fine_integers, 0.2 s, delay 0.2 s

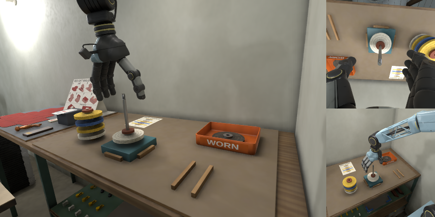R 627 113 216, 17 -1 -99, 1 100 0, 138, tips 0 -82 176, 30 80 178, 0 80 178, -30 79 178. Base. Camera 230 -311 278, 81 54 -22, 54 -84 -7
62691,11257,21554,196,29691,-68,13809,0,-8184,17614,3034,7959,17830,0,7955,17781,-3034,7935,17808,0,0,0

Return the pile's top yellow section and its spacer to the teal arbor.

62923,17807,25269,206,31335,-40,13794,0,-8165,17617,3034,7912,17848,0,7966,17853,-3034,7910,17852,-14,0,-4
